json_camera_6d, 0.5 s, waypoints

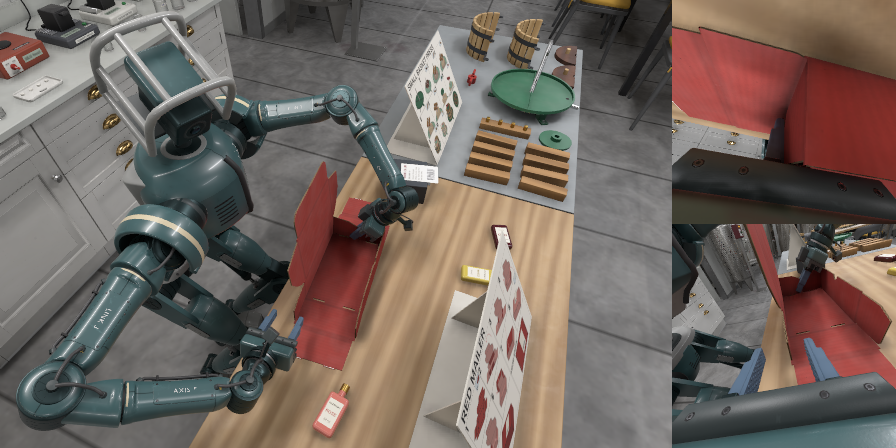R -114 220 943, 28 -45 85, 95 23 -20, 55. L 55 28 1175, -54 42 73, -30 72 -63, 2. Base. Camera 1706, 0 -66 -75
{"right": {"position": [-0.114, 0.220, 0.943], "rotation": [0.102, -0.862, -0.496, 0.954, 0.226, -0.196], "gripper": 0.055}, "left": {"position": [0.055, 0.028, 1.175], "rotation": [0.788, 0.559, 0.257, -0.301, 0.715, -0.630], "gripper": 0.002}, "base": [0.000, 0.000, 0.000]}

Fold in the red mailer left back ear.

{"right": {"position": [-0.164, 0.201, 0.984], "rotation": [0.105, -0.862, -0.496, 0.955, 0.227, -0.193], "gripper": 0.060}, "left": {"position": [0.054, 0.030, 1.178], "rotation": [0.777, 0.572, 0.264, -0.315, 0.716, -0.623], "gripper": 0.000}, "base": [0.000, 0.000, 0.000]}
